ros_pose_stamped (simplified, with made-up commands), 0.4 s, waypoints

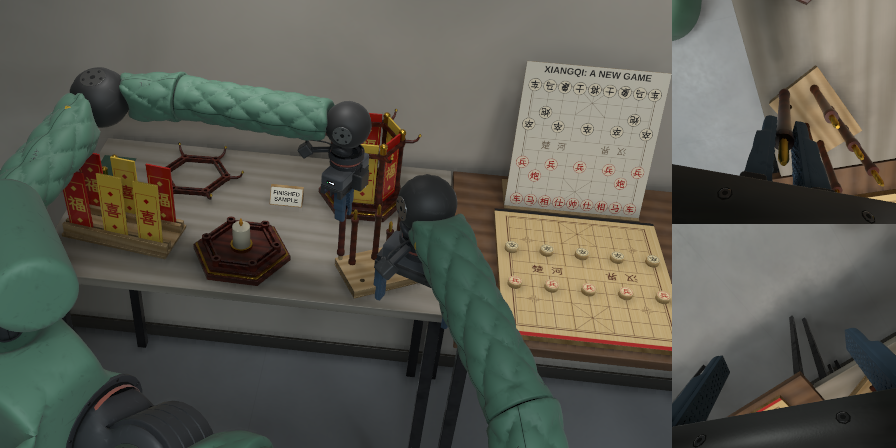R 498 -434 300, 0 0 -100, 0 100 0, 110. L 756 -156 205, 0 0 -100, 100 0 0, 15. Base. Camera -433 -790 1256, 68 37 -63, 51 -86 4
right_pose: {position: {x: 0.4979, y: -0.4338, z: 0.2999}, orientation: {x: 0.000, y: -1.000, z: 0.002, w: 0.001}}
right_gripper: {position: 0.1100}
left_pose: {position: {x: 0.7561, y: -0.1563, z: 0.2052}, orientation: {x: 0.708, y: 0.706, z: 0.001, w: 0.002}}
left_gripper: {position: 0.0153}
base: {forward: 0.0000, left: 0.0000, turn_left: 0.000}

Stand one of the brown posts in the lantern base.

right_pose: {position: {x: 0.4984, y: -0.4339, z: 0.2999}, orientation: {x: 0.000, y: -1.000, z: 0.003, w: 0.002}}
left_pose: {position: {x: 0.6945, y: -0.0247, z: 0.2169}, orientation: {x: 0.707, y: 0.707, z: -0.001, w: -0.001}}
left_gripper: {position: 0.0084}
